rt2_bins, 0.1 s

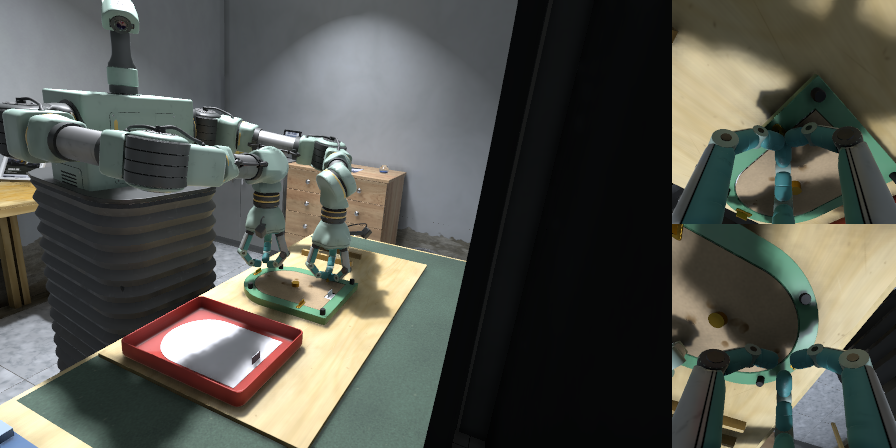R 395 103 56, 1 -1 -100, -100 -9 -1, 16, tips 0 -16 133, 14 8 133, -14 8 133. L 522 192 31, 0 0 -100, 99 -12 0, 0, tips 0 10 133, 5 -6 132, -6 -4 132. Base. Camera 984 -554 443, -50 82 -30, 84 54 8

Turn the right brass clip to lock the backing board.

0 127 129 128 128 128 128 226 128 128 128 128 128 128 128 128 128 128 128 128 128 128 128 251 128 128 128 128 128 128 128 128 128 128 128 128
